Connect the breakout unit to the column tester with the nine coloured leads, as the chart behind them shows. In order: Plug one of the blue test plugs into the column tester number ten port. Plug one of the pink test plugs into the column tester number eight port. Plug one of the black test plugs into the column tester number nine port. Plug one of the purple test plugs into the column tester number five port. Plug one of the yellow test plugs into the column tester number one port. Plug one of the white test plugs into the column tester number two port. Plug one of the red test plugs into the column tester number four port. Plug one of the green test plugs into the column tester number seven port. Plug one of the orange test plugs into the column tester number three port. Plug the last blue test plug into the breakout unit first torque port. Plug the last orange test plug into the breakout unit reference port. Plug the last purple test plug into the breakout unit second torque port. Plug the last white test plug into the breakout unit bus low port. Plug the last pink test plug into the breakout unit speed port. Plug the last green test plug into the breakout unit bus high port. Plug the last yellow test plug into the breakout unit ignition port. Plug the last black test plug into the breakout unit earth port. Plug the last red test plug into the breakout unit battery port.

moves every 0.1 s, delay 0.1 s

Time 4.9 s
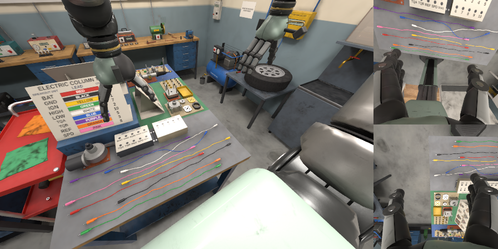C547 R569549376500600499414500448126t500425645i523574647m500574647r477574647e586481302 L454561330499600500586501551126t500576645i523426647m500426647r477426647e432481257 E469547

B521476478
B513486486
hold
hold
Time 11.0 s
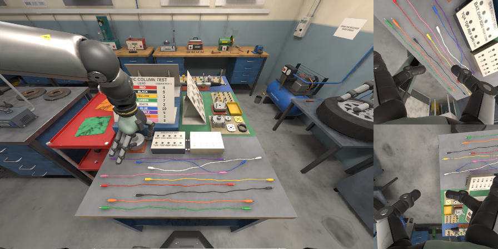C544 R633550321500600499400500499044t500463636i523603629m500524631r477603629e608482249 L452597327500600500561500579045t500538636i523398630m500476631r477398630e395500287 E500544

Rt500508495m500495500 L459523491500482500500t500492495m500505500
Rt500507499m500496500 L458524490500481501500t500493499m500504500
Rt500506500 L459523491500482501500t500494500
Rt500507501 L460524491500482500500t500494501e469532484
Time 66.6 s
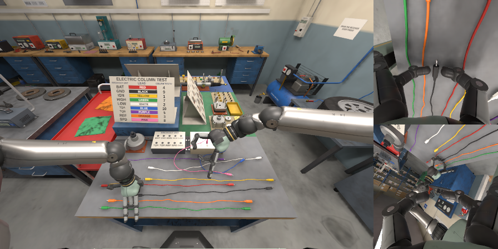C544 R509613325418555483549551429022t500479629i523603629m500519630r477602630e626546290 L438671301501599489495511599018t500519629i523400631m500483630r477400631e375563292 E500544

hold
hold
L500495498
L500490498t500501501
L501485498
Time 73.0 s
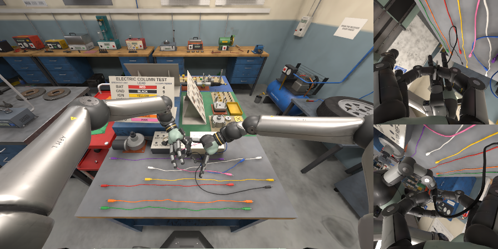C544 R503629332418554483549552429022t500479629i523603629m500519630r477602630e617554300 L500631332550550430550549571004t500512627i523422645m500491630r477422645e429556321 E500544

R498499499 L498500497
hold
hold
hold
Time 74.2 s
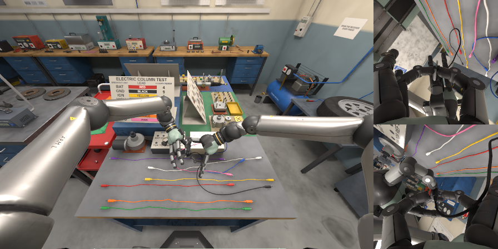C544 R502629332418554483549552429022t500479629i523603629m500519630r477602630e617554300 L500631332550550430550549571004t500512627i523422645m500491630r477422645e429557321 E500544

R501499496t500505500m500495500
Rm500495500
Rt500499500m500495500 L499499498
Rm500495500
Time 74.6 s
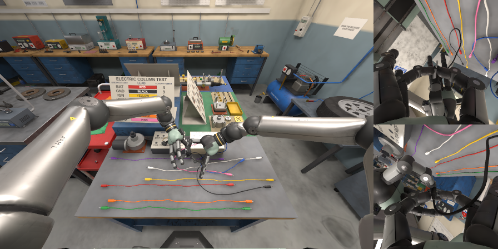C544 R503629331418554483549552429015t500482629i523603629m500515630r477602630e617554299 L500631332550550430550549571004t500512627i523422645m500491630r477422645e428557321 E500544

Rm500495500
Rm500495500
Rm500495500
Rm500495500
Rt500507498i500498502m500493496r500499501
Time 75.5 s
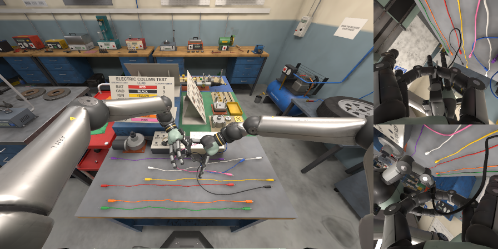C544 R503629331418554483549552429006t500483628i523598633m500507630r477598633e618554299 L499631332550550430550549571004t500512627i523422645m500491630r477422645e428557321 E500544

Ri500494505r500493505 Lt500496498m500508497
Rt500520488i500494504m500473477r500493504 L499499498500500499500t500501500m500501500
Rr500494504 Lm500499500
Rt500520487i500496502m500472476r500493504 Lt500501499
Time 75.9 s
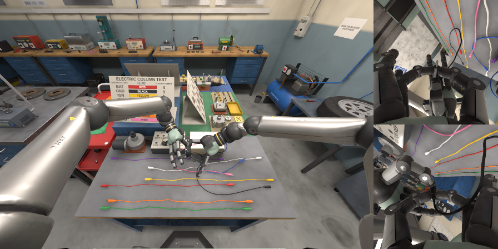C544 R503629331418554483549551429005t500484629i523590639m500507631r477589639e618554299 L499631332550550429551549571007t500514628i523422645m500490631r477422645e428557321 E500544

Ri500495503m500471476r500493504 L500499498m500500499
Ri500494503r500495503 L499499498t500503499i500498499m500497499r500498499
Ri500494503m500471475r500496502 L494501501t500507501i500491496m500492500r500491496
L486503504t500511501i500484491m500488500r500484491
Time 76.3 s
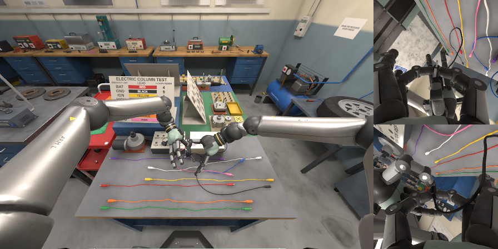C544 R503629331418554483549552429005t500485629i523584642m500508632r477583643e618554299 L499631332550550429551549571011t500516627i523421644m500487630r477421644e428557321 E500544

R502499501499502498500t500520487i500495502e499496502 L472506507502500502500t500512502m500488501
R505499505498504497500i500495502r500498501e499494501 L460507509503499504500t500512501i500488492m500489500r500488492
R509499509496508494500 L452505506506497507500t500512502i500491494m500489501r500491494
R514500514494512491500 L447503502509496509500t500512507i500493495m500489506r500493495
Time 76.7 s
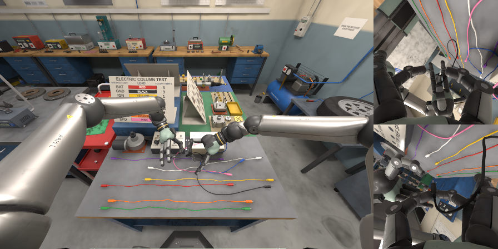C544 R505630333419557485547548426005t500485630i523579644m500508632r477580644e618553299 L486634336549554432548549573037t500528629i523405635m500473630r477405635e426554321 E500544

R516499516494514490500 L445502499510496511500t500512511i500495496m500489510r500495496
R517499517494514489500 L446500499510496511500t500511513i500497497m500493511r500497497
R518500518493514489500 L447501499510496511500t500512510m500490510
R519500519493514489500 L447502499510496512500t500512506m500489506
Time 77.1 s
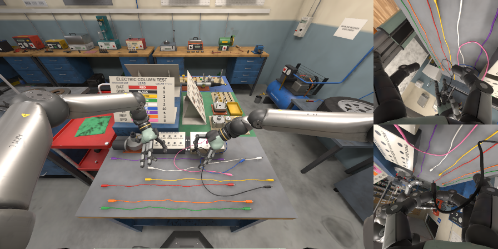C544 R513630341426567495537534414005t500485630i523578645m500508632r477579645e620550298 L463636337543570444536544583065t500542641i523399630m500460642r477399630e407548315 E500544

R519500519493514489500 L448502499510496512500t500510502i500499499m500489503r500499499
R518500518493514489500 L448501499510496511500t500505500
R518499518493515489500 L446501499510495512500t500502500
R518499518493515489500 L447501499510495512500
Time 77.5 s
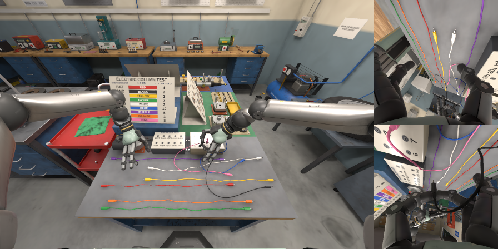C544 R520631348436577500524521405005t500485630i523578645m500508632r477579645e618546298 L443637337535583456525537589087t500554645i523398629m500449646r477398629e391543305 E500544

R518499518493514489500 L448502500510496511500e479488479
R518500519493514489500e484487512 L448502500510496511500e480491478
R519500519493514489500 L448502500510496512500e480495478
R519500519493514489500 L447502499510496512500
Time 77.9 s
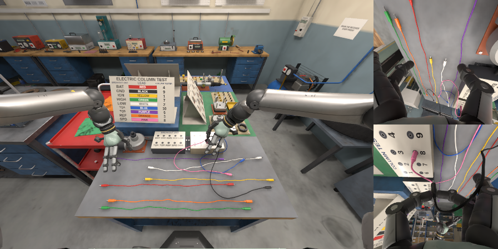C544 R529631358451587504503506400005t500485630i523578645m500508632r477579645e614541302 L417638337521594473512525596089t500554645i523398629m500448646r477398629e379538294 E500544

R519500519493515489500 L448504500510496512500
R518502518493514489500 L450507501510495511500
R516508516494512490500 L457515503509496510500
R513516512496510492500 L466524505507497508500
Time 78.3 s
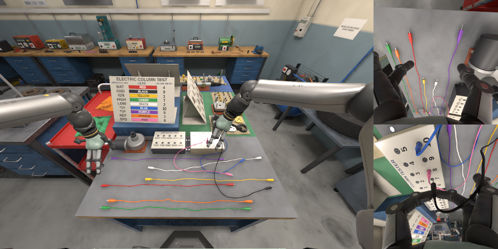C544 R537632367467594503482496402005t500485630i523578645m500508632r477579645e606537307 L394641338506599488502512599089t500554645i523398629m500448646r477398629e370539284 E500544

R509525508497506495500 L481532508504498505500e501520506
R504530503499503498500 L494534509e506527513
R502526500500501499500 L501528507
R502519499 L502519504
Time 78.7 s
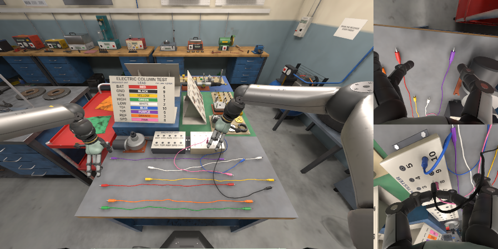C544 R541643369473596501474494404005t500485630i523578645m500508632r477579645e600541311 L387655342501600492500508600089t500554645i523398629m500448646r477398629e370546283 E500544

R501509498 L501508501
hold
hold
hold
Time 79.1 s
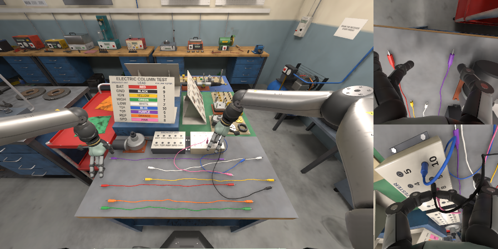C544 R541647369473596501474494404005t500485630i523578645m500508632r477579645e599544312 L386659343501600493500507600089t500554645i523398629m500448646r477398629e371549286 E500544

hold
hold
R501500499 L502499499
R502500499 L503498500
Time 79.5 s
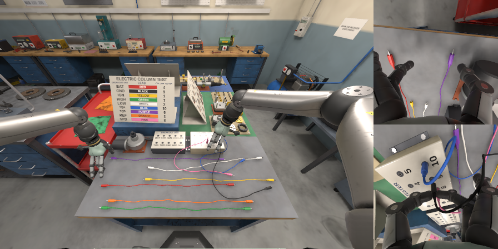C544 R541647369473596501474494404005t500485630i523578645m500508632r477579645e599544312 L386659343501600493500507600089t500554645i523398629m500448646r477398629e371549285 E500544

hold
R502499499
hold
hold
L501500499
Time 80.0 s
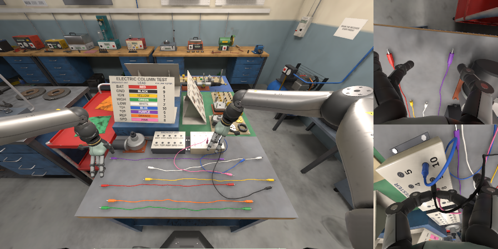C544 R541647370473596501474494404005t500485630i523578645m500508632r477579645e599544312 L387658343501600493500507600089t500554645i523398629m500448646r477398629e371549286 E500544

R501501499501500500500 L501502498500500501500
R501503499 L501504498
R501503499502500499500 L501505498
R501503499 L501505498
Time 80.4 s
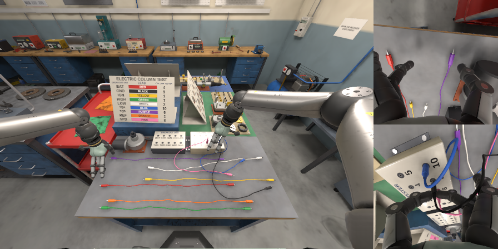C544 R541648370474596502474495404005t500485630i523578645m500508632r477579645e600544312 L387660343500600492500508600089t500554645i523398629m500448646r477398629e371550286 E500544

R501502499 L501504499
R501502499 L501504499
R501503499 L501505499
L501505498
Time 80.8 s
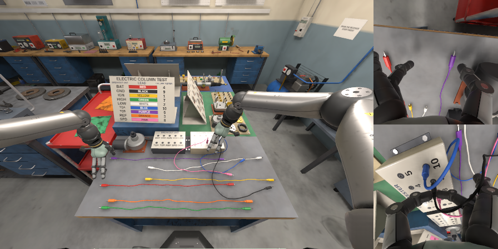C544 R541649370474597503474497403005t500485630i523578645m500508632r477579645e600545312 L387662343500600493500507600089t500554645i523398629m500448646r477398629e372551287 E500544

R501504499 L501504499
R501505499 L501504499
R501506499 L501505499
R501506499 L500504499
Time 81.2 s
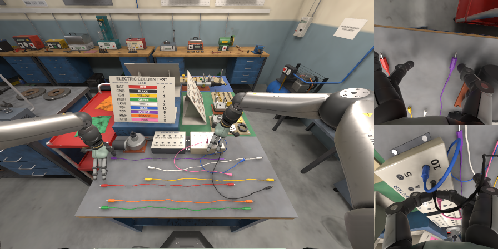C544 R541650370474597503474497403005t500485630i523578645m500508632r477579645e600545312 L387665343500600492500508600089t500554645i523398629m500448646r477398629e372552288 E500544

R502507499
R502509499
R502511499
R501500500500500500500
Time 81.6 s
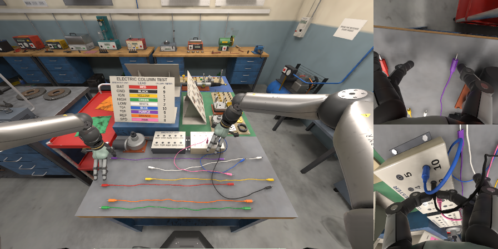C544 R541651371474597504474497403005t500485630i523578645m500508632r477579645e599546313 L387666343500600493500507600089t500554645i523398629m500448646r477398629e372553289 E500544

R501496499
hold
Rt500520486m500469474r500499500
hold
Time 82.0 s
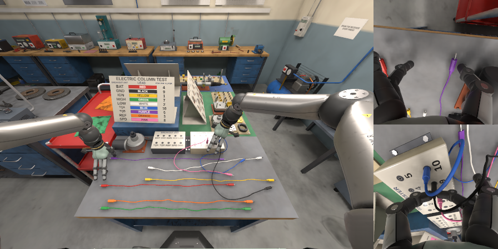C544 R541651370474597504474497403005t500486630i523578645m500508633r477579645e600546312 L387666343500600492500508600089t500554645i523398629m500448646r477398629e372552287 E500544

hold
R501503498m500469472r500499500
R501508499
R501511498
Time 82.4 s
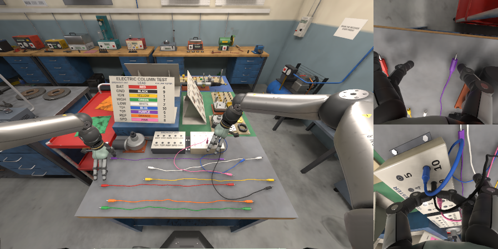C544 R541651370474596504474497403005t500485630i523578645m500508633r477578645e600546312 L387666343500600493500507600089t500554645i523398629m500448646r477398629e372552288 E500544

R501513498
R501508498
R502502498
R501501498
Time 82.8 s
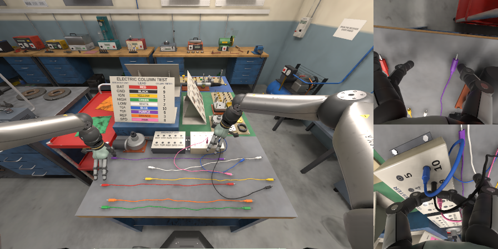C544 R541651371474596505474498403005t500486630i523578645m500508633r477577645e600547313 L387666343500600493500507600089t500554645i523398629m500448646r477398629e372553289 E500544

hold
hold
hold
hold
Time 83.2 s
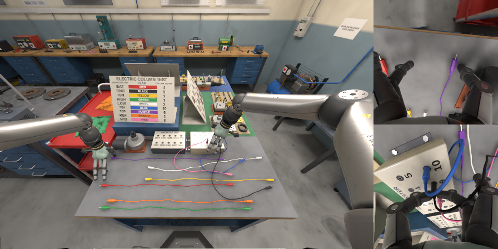C544 R541651370474596504474497403005t500485630i523578645m500508633r477577645e600546312 L387666343500600493500507600089t500554645i523398629m500448646r477398629e372552288 E500544

hold
Rt500519487i500502499m500471476r500503499 L501499495t500495500m500504501
R501501498499501500500t500509493i500511494m500486487r500511494 L501499490t500491499m500508500
Rt500498499i500517490m500504496r500518490 L501499485t500488495m500511496
Rt500493501i500519488m500511498r500516490 L501499482t500491494m500512491
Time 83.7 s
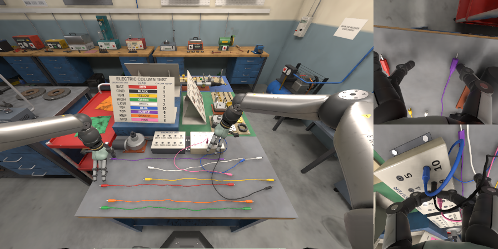C544 R541651370474596504474497404005t500485630i523581643m500508633r477581644e600547312 L387666341500600493500507600082t500550645i523398629m500451647r477398629e371552286 E500544

R501499497t500493500i500516489m500512499r500513491 L501499484t500494494m500511487
R500497497t500493500r500510492 L501499487t500494492m500510488
R494496500t500497499m500503500 L501498493t500492489m500509492e498505497
R489495502t500500499 L500497497t500490491m500510497e498506500
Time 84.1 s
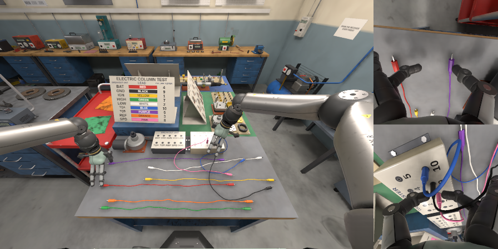C544 R541651370474597503473496404022t500480630i523602630m500519630r477599632e600546312 L387666335500600493500507600055t500540638i523398629m500467634r477398629e368552281 E500544

R488487500501498501500 L500496499t500495498m500510499
R491476495502496503500 L500494499t500506508m500510500
R493463488503494505500 L501492499t500500503i500502502m500507497r500502502
R495457481504492506500 L502492499t500503500i500499500m500501500r500499500
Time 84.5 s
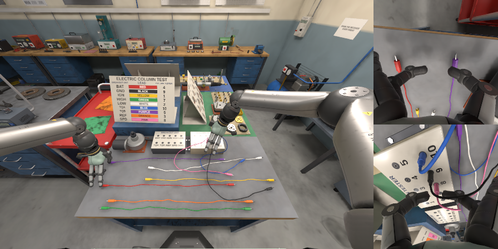C544 R536645370472596504476497403022t500479628i523603629m500519630r477603629e600544312 L387665334500600492500508600037t500533632i523398629m500479631r477398629e367553279 E500544

R493463478505489508500 L501493502t500498494m500502501
R491475476506487510500e521493484 L500495504500501500500t500495495
R489484476506486511500 L499498506499501500500t500492497
R488488477506485511500 L498500507499501500500t500490499m500501500
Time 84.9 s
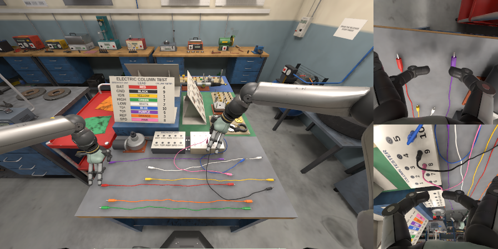C544 R532630362461592506491503400022t500479629i523603629m500519630r477603629e610538305 L387662336500600492500508600033t500533630i523397629m500482631r477397629e367553281 E500544

R487490476506485511500 L498502506499501500500
R487490475507485511500 L498502506
R488490475507486511500 L498501506500501500500t500496500
R489490476506486511500 L498500506500501500500t500497500
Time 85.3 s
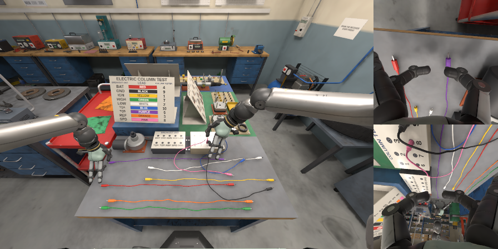C544 R526625351445584505512513402022t500479629i523603629m500519630r477603629e618540298 L386663338500600491502509600024t500524629i523397629m500483631r477397629e369553283 E500544

R488489476506486511500 L499501505499501500500t500496500
R487489476506485511500 L499501505t500497498i500501501m500505497r500501501
R488490477506485510500 L499501503t500492495i500505504m500514492r500505504
R488490477506486511500 L500500501t500500499i500501500m500500499r500501500
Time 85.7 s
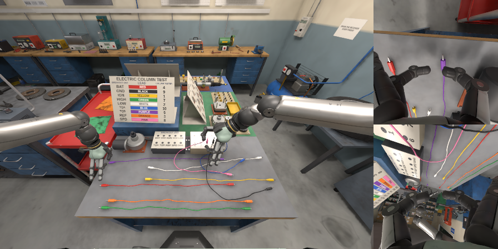C544 R520620342432574499529526408022t500479629i523603629m500519630r477603629e624543293 L384664341500599490503510599019t500520629i523397629m500484630r477397629e371554287 E500544

R487490476507486511500e504505495 Lt500500501i500499499m500495503r500499499
R487490475507486511500e504503496
R488490477506486510500 L500499499m500496502
R489491479505487510500
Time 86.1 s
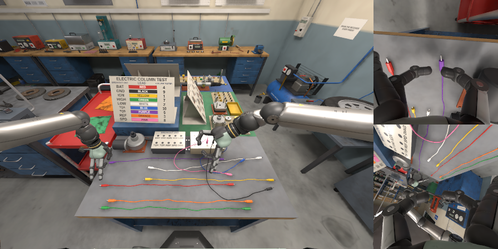C544 R514616332423563491542540419022t500479629i523603629m500519630r477603629e626545290 L384664342500599490503510599016t500519628i523397629m500485630r477397629e371554287 E500544

R491493485504490508500
R495496490503494504500
R498497495501497502500
hold
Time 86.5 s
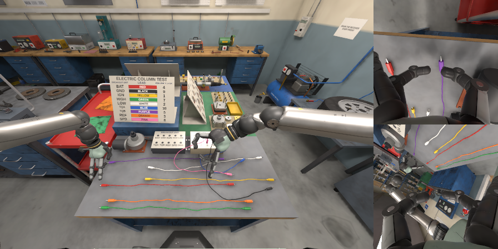C544 R510613326418555483548550428022t500479629i523603629m500519630r477603629e627546290 L384664342500599490503510599018t500519629i523397629m500483631r477397629e371554287 E500544

hold
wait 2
L501499500500499501500
L501500501500497501500
L501501502500495500500
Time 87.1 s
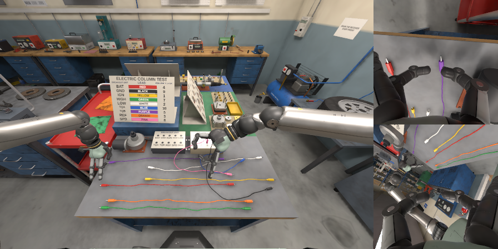C544 R510612325418555482549550429022t500479629i523603629m500519630r477603629e627547290 L384664342500599490502510599018t500519629i523397629m500483631r477397629e372554287 E500544

L501501502500493500500
L501501502500493500500
L501501502500493500500
L501503502500494500500
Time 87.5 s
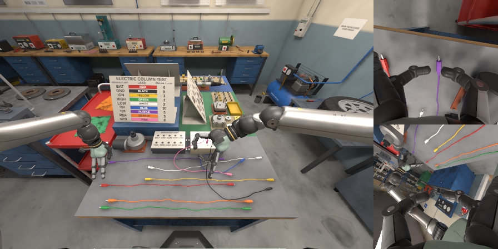C544 R510612325418555482549550429022t500479629i523603629m500519630r477603629e627547290 L385664343500599490493510599018t500519629i523397629m500483631r477397629e372554288 E500544

L501506501500495500500
L501508500
L500510500
L500510499
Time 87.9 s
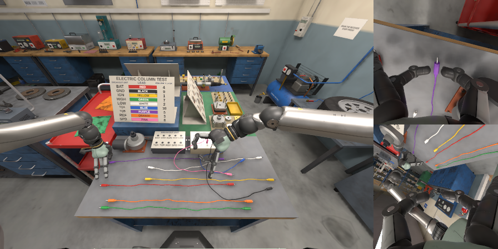C544 R510612325418555482549550429022t500479629i523603629m500519630r477603629e627547290 L385667344501599489486511598018t500519629i523397629m500483631r477397629e373556289 E500544

L500508498
L501504499
hold
hold
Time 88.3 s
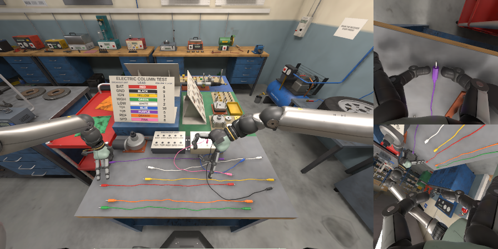C544 R510612325418555482549550429022t500479629i523603629m500519630r477603629e627547290 L385671344501599490486510599018t500518628i523397629m500483631r477397629e374558290 E500544

Lt500496501m500503500
Lt500495501m500505500
Lm500505500
Lt500496501m500505500
Lm500505500
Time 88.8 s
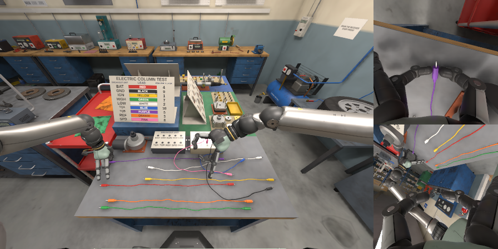C544 R510612325418555482549550429022t500479629i523603629m500519630r477603629e627547290 L385671345501599490486510599010t500514629i523397629m500487631r477397629e374558290 E500544

Lt500499499i500501501m500506497r500501501
Lt500493494i500506505m500516489r500506505
L500499498t500486489m500524481
L500492499499501499500t500485489i500506505m500524481r500506505
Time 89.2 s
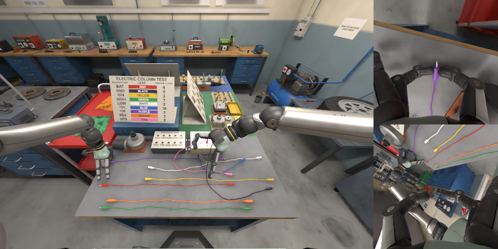C544 R510612325418555482549550429022t500479629i523603629m500519630r477603629e627547290 L385671345501599490486510599006t500513628i523399630m500490630r477399630e374558290 E500544

L500483499499502498500t500484490i500506505m500525482r500506505
R501499498 L501468499498502497500t500484490i500506505r500506505
L505457498496502495500i500507505r500507505e501479502
L517455498494503493500i500506504m500525481r500506504
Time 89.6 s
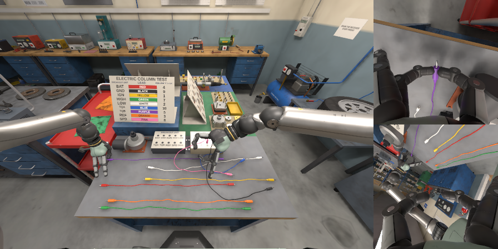C544 R510612325418555482549550429022t500479629i523603629m500519630r477603629e627547290 L385661344505599487489513599004t500512628i523407637m500490630r477407637e373555289 E500544

L531462496493505491500
L543474495492505491500i500504502r500504502e513489516
L551484494492505490500e519490520
L553490494492505490500i500504502r500504502e520495521
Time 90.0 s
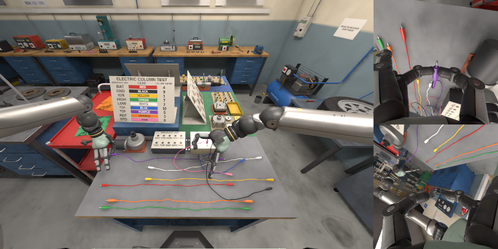C544 R510613325418555482549550429022t500479629i523603629m500519630r477603629e627547290 L400648343516596477498524597004t500512628i523413641m500490630r477413641e376548292 E500544

L553491493492505490500i500505502r500505502e522496521
L554491493492505490500e521497521
L554490493493505490500i500505502r500505502e521502519
L553491493493504490500e522506518
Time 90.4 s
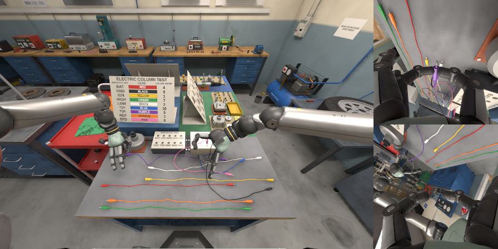C544 R510613325418555482549550429022t500479629i523603629m500519630r477603629e627547290 L423644340528589464509534593004t500512628i523419643m500490630r477419643e384546300 E500544

L552491493493504490500e525503518
L552491493493505490500e528499519
L552491493493505490500e530502518
L554491493492505490500
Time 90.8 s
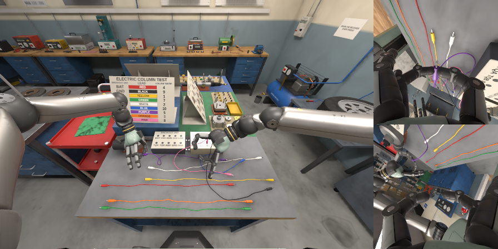C544 R510613325418555482549550429022t500479629i523603629m500519630r477603629e627547290 L443641338536582455519541589004t500512628i523421644m500490630r477421644e393546307 E500544

L554491493492504490500
L553492493493504490500
L552492493493505490500
L552491493493505490500
